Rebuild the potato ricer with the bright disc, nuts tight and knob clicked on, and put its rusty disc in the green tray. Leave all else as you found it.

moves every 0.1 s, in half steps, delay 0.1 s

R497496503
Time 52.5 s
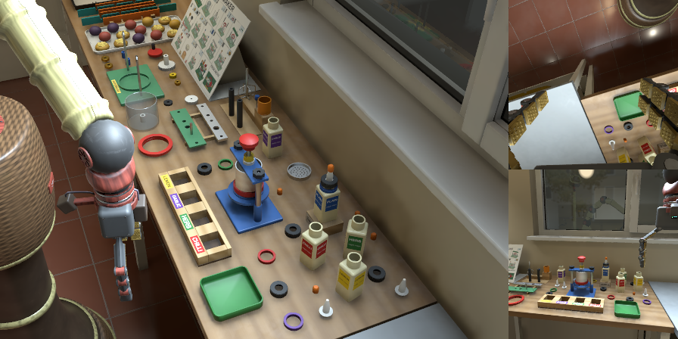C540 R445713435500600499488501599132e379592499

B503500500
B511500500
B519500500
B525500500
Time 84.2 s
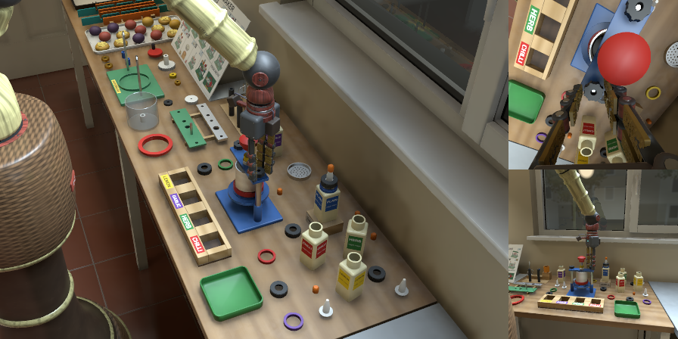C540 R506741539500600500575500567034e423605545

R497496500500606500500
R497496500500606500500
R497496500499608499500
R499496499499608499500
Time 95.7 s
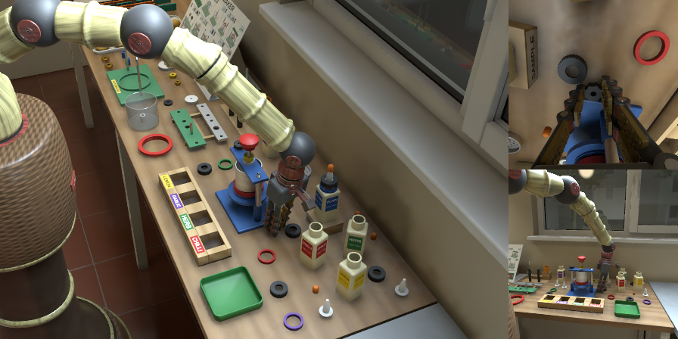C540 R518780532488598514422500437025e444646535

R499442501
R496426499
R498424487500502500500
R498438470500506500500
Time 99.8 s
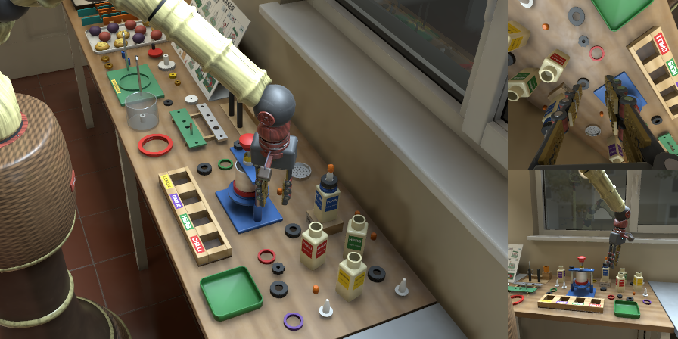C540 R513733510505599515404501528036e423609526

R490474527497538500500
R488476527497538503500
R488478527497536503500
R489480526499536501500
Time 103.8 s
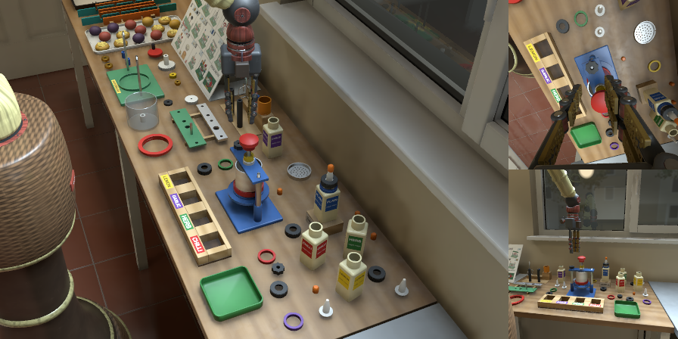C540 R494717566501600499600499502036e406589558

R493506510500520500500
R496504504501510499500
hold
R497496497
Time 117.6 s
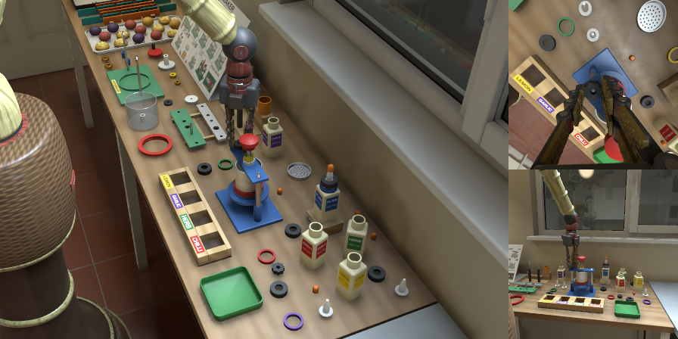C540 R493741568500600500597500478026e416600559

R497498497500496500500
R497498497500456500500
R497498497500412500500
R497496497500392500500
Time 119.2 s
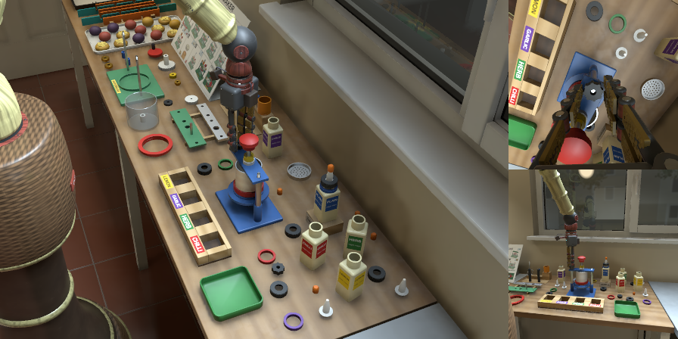C540 R493741568500600499578500563033e416600560

R499496499501606499500
R499496499501606499500
R497496497500600500488
R497496497500566500500
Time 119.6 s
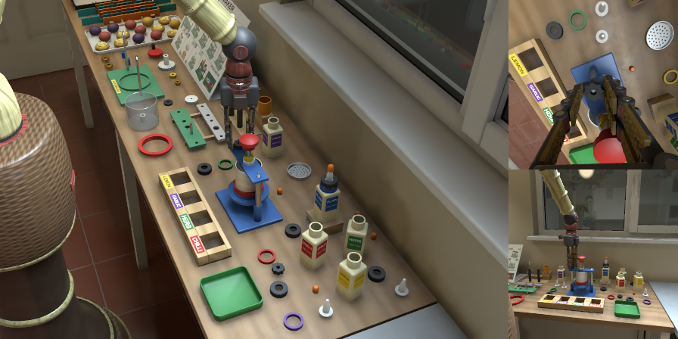C540 R493741568500600500599500489033e416600559

R499498499500528500500
R499498499500508500500
Re514498503
hold
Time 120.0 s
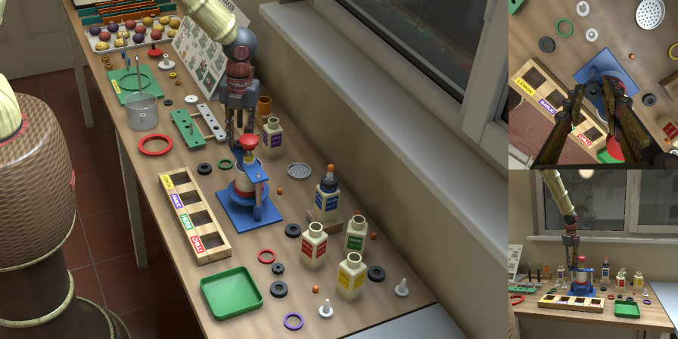C540 R493741568500600500597500476026e416600559

hold
hold
R497496497
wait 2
R497496497500454500500
R497496497500408500500
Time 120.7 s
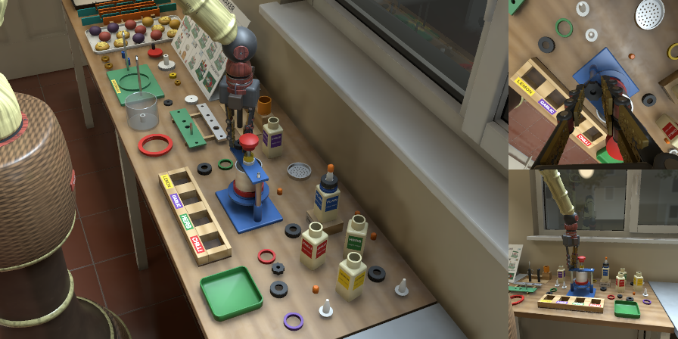C540 R493741568501600500598499480025e416600559

R497496497500392500500
R497496497500390500500
R497496497500388500500
R497496497500390500500
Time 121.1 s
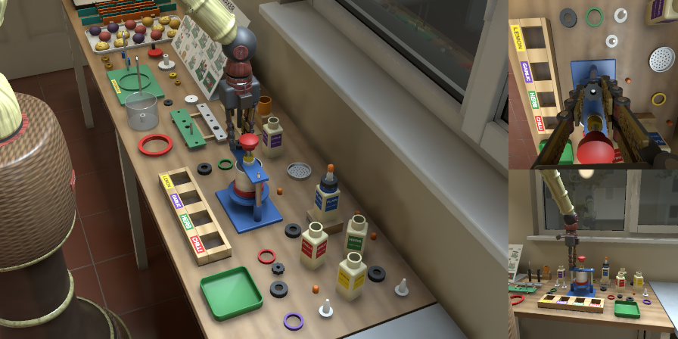C540 R493741568501600500587500549025e416600559

R497496497500390500500
R497496497500398500510
R497496497500438500508
R497496497500488500500
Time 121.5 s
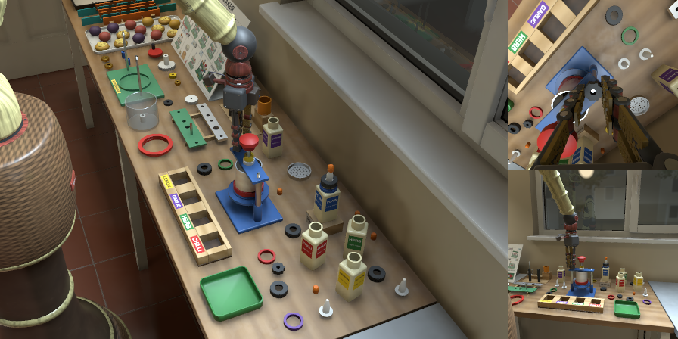C540 R493741568501600500519500598025e416600559

R497496497500544500500
R499496499500586500500
R499496499500604500500
R499498499500606500500
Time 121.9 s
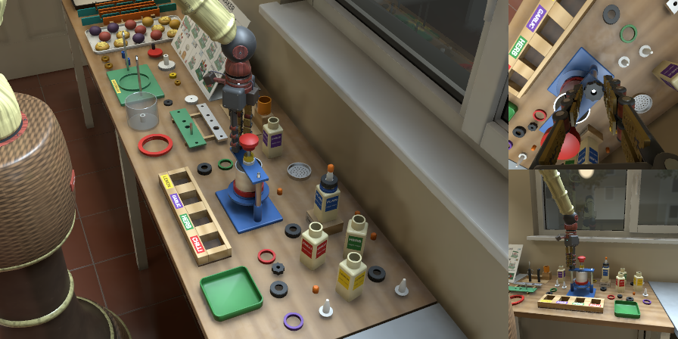C540 R493741568501600500556500583033e416600560

R499498499500606500500
R497496497500608500500
R497496497500608500500
R497496497500600500488
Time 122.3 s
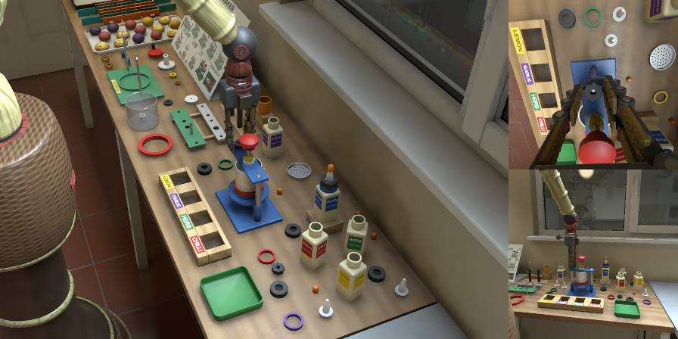C540 R493741568500600500599500517033e416600559

R499498499500564500500
R499498499501526499500
hold
R497496497500496500500
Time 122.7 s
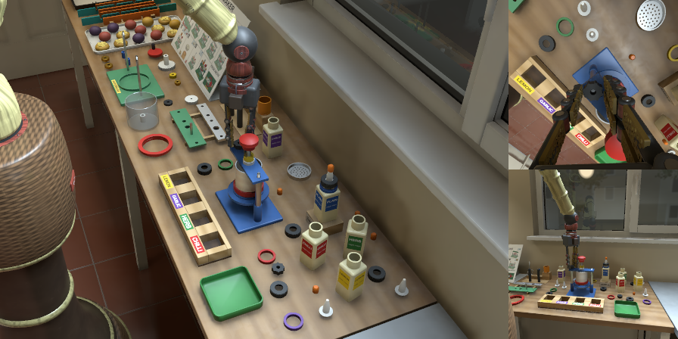C540 R493741568501600500597499477033e416600559

R497496497500456500500
R496496499500412500500
R496496499500394500500
R496496499500390500500
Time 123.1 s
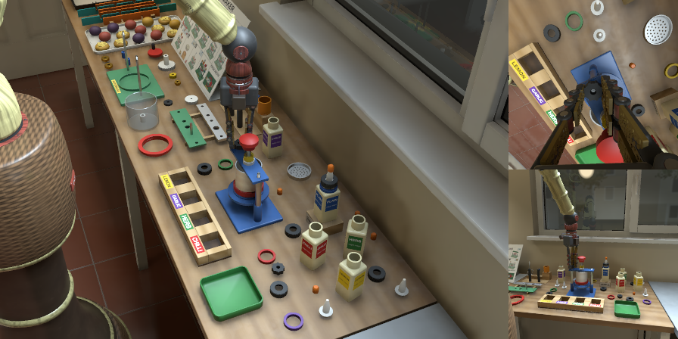C540 R493741568501600500598499520025e416600559

R496496499500390500500
R496496499500390500500
R497496497500388500500
R497496497500396500510
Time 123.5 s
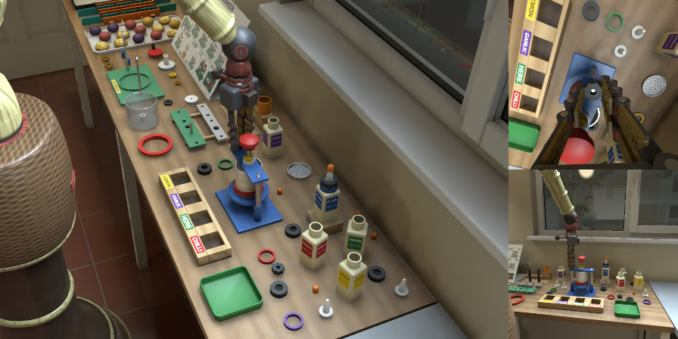C540 R493741568501600500551500586025e416600559

R497496497500438500508
R497496497500488500500
R497496497500544500500
R497496497500588500500
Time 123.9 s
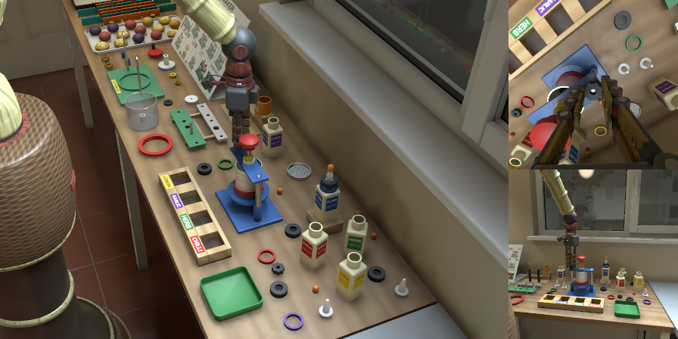C540 R493741568501600500521500598027e416600559

R499496499500606500500
R499496499500608500500
R499496499500606500500
R499496499500606500500
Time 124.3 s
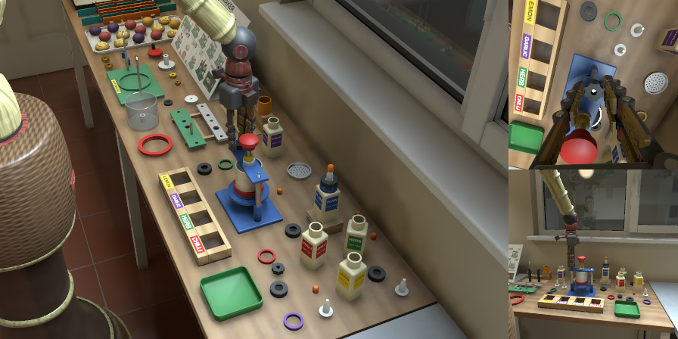C540 R493741568501600499584500554033e416600560

R499496499500608500500
R497498497501600499488
R497498497501564499500
R497496497500526500500
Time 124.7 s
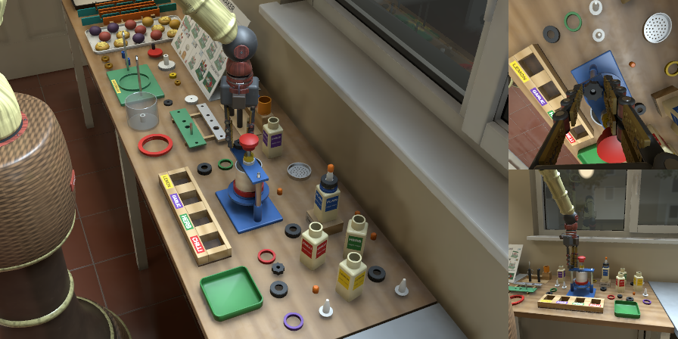C540 R493741568501600500599499483033e416600559

R499496499500508500500
R499496499500496500500
R497498500500456500500
R497498500500412500500
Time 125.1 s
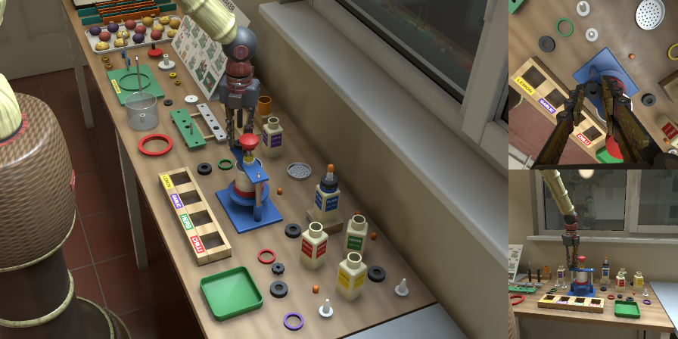C540 R493741568500600500598500482026e416600559

R497496500500392500500
R497496500500388500500
R497496500500390500500
R496496499501390501500
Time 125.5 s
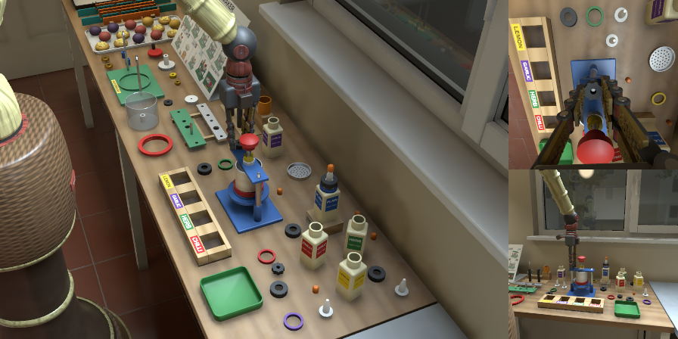C540 R493741568501600499581500558025e416600560

R496498499501390501500
R496498499500398500510
R496498499500438500508
R496498499501488501500
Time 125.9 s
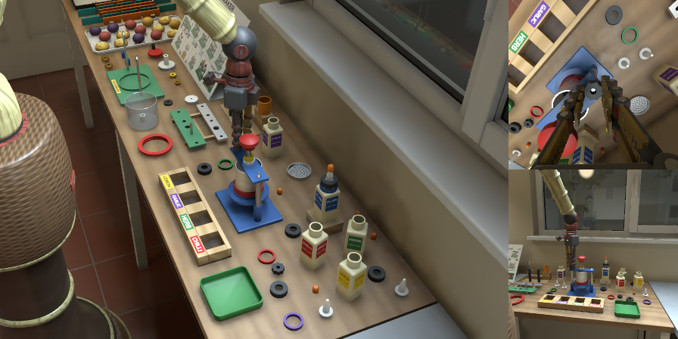C540 R493741568501600499519500598025e415600559

R496498499501544501500
R496498499500586500500
R499496499500604500500
R499496499500608500500
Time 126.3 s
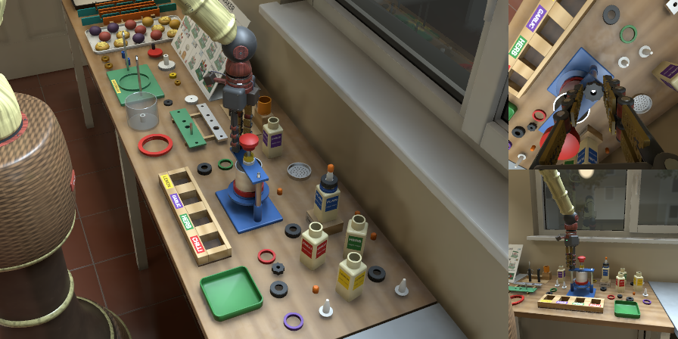C540 R493741568501600500555500583033e416600559

R499496499500608500500
R497496497500608500500
R497496497500606500500
R497496497500600500488
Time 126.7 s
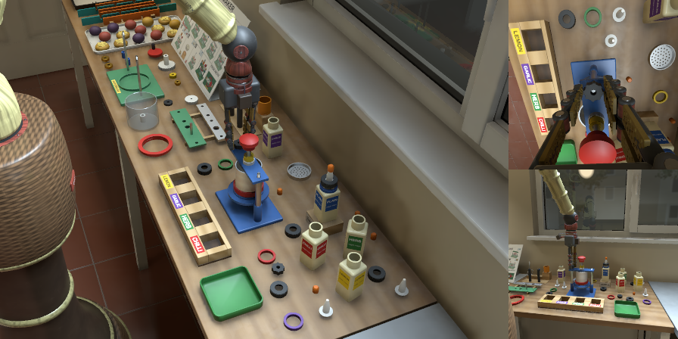C540 R493741568500600500599500517033e416600559

R499496499500566500500
R499496499500528500500
R499498499500508500500
Re513500501
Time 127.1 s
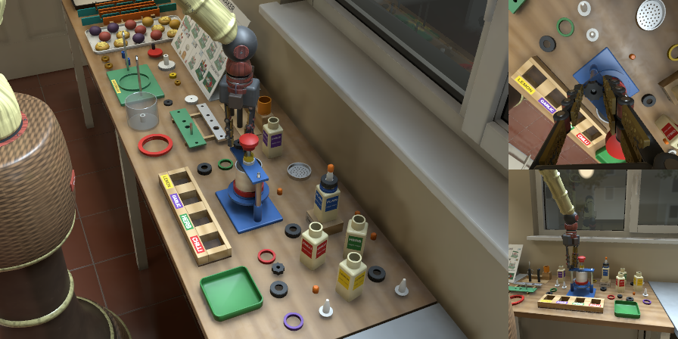C540 R493740568500600500597500477029e416600559

hold
hold
hold
hold
R497498497500454500500
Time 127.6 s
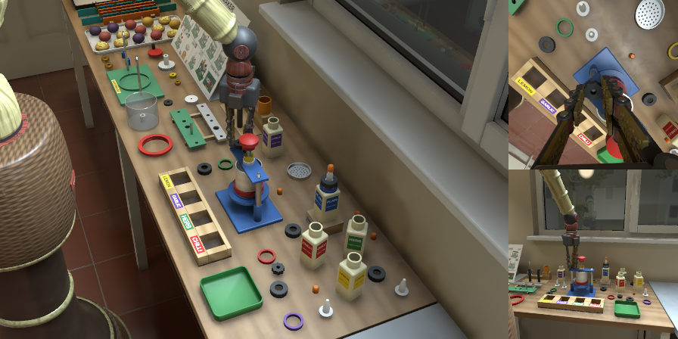C540 R493741568500600500597500476025e416600559

R497498497500408500500
R499498499500390500500
R497498500500390500500
R497498500500390500500
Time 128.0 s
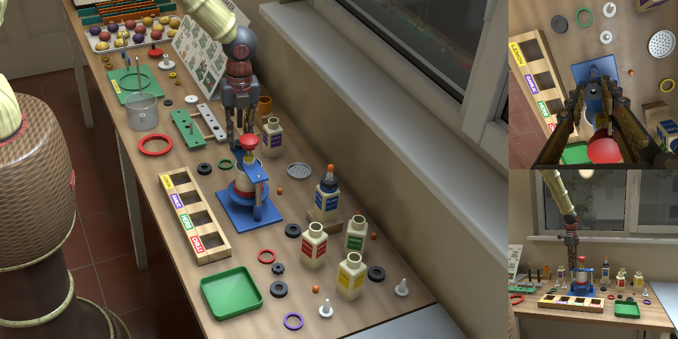C540 R493740568501600499592500540025e416600560

R497498500501390501500
R496498499501388501500
R496498499500396500510
R496498499500438500508
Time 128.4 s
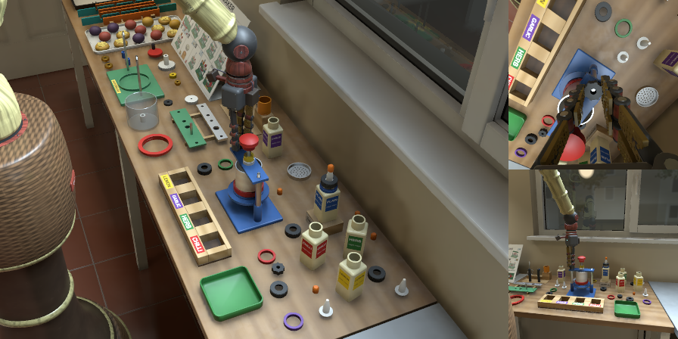C540 R493740568501600500532500595025e416599560

R496498499501488501500
R496498499501544501500
R496498499500588500500
R499496499500606500500
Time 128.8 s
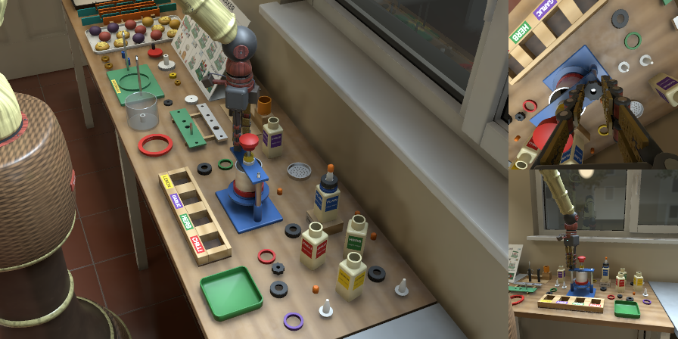C540 R493741568500600500537500593030e416600560

R499496499500608500500
R499496499500608500500
R499496499500608500500
R500496497500606500500
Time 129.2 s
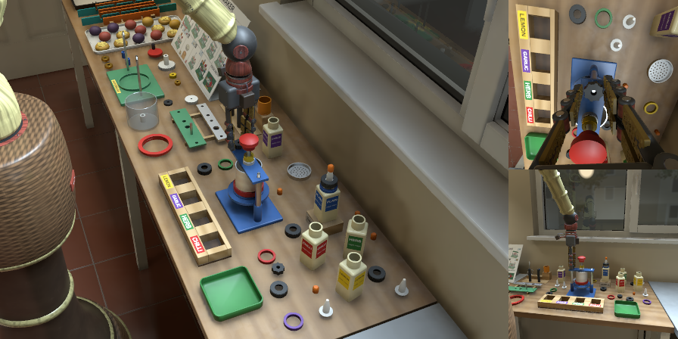C540 R493741568500600500593500536033e416600560

R497498497500600500488
R497498497500564500500
R497496497500526500500
hold
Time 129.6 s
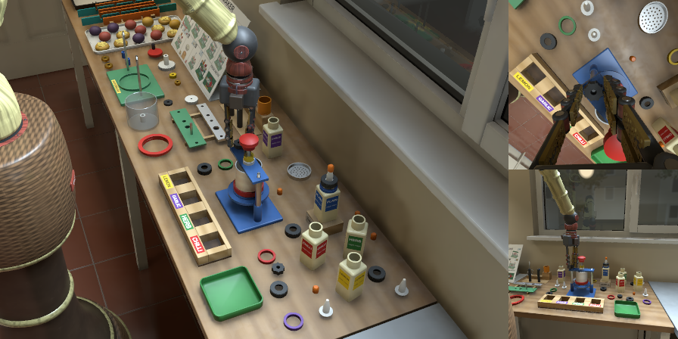C540 R493741568500600500598500478033e416600559

R499496499500496497500
R497496500501456499500
R499496499500412500500
R499496499500392500500
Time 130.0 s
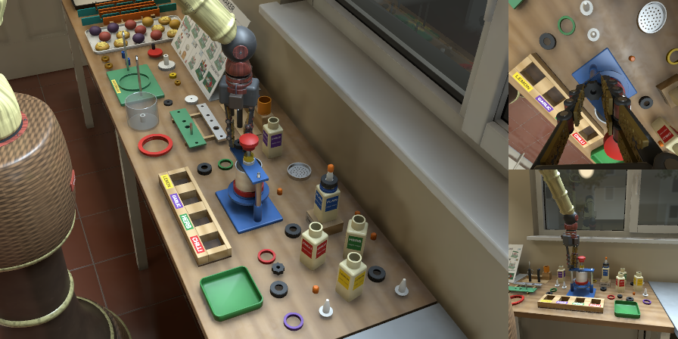C540 R493741568501600500600499490026e416600559

R497496500500390500500
R497496500500390500500
R497496500500390500500
R496496499500390500500
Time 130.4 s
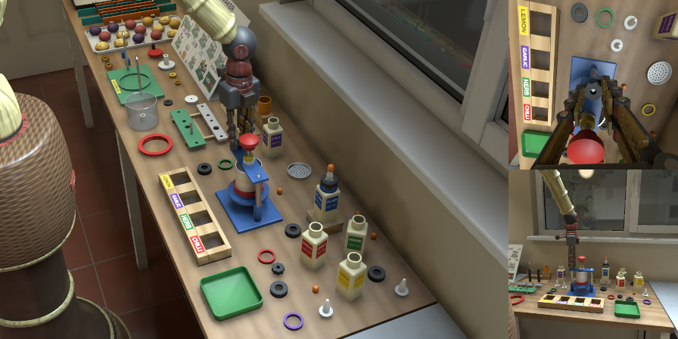C540 R493740568501600500568500574025e416600560

R496496499501396501510
R496496499501436501508
R496496499500488500500
R496496499500546500500
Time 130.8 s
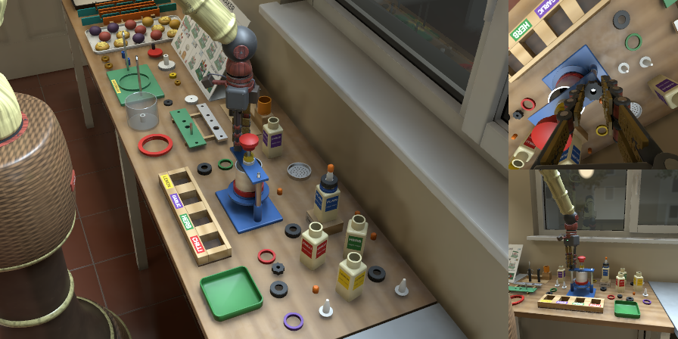C540 R493740568501600500515500599025e416599559

R496496499500588500500
R499496499500604500500
R499498499500608500500
R500498497500608500500
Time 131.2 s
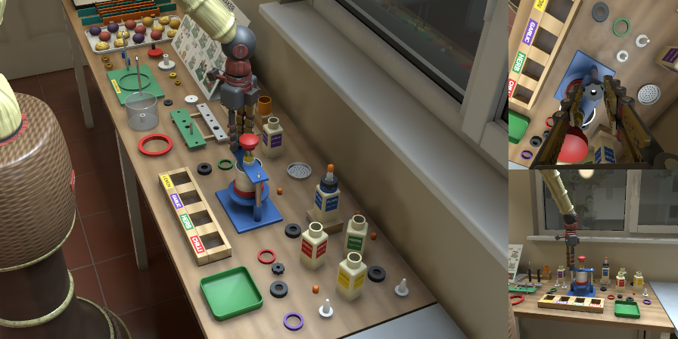C540 R493740568501600500571500570033e416600560

R497498497500606500500
R497496497500606500500
R497496497500600500488
R499496499501564499500
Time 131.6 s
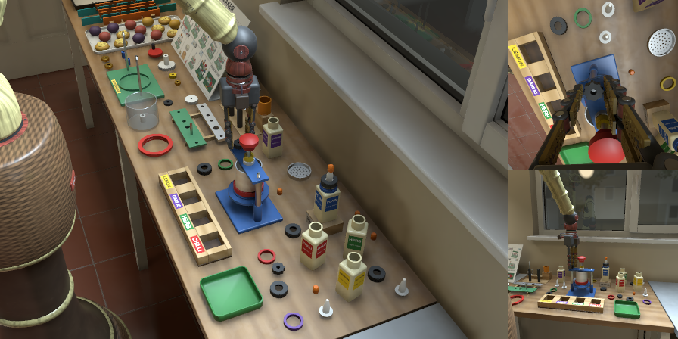C540 R493740568500600500600500498033e416600559

R499498499501526499500
R497498497500508500500
R497496497500496500500
R499496499500456500500
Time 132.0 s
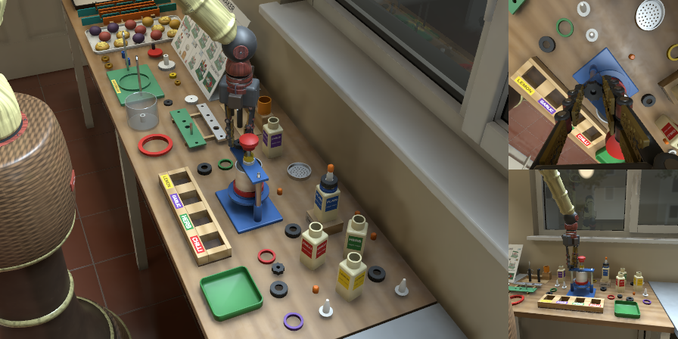C540 R493741568500600500597500477026e416600559

R499496499500412500500
R499496499500392500500
R497496500500390500500
R497496500500390500500
